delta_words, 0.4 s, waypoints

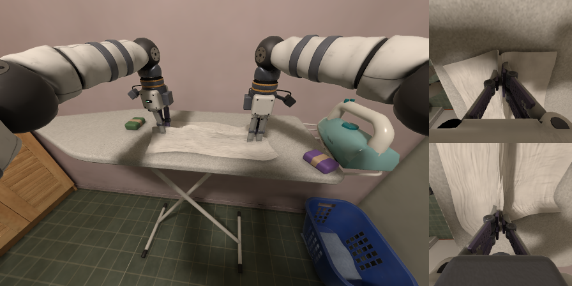R 129 253 388, 0 100 1, 15 -1 99, 3. L -176 255 437, 1 100 1, 15 -1 99, 3. Camera 1153, 0 57 82, 100 0 0

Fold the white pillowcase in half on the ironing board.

R right 1 up 35 away 2 tipaway 5 tipright 1 open 1 L left 1 up 36 away 2 tipaway 5 open 1
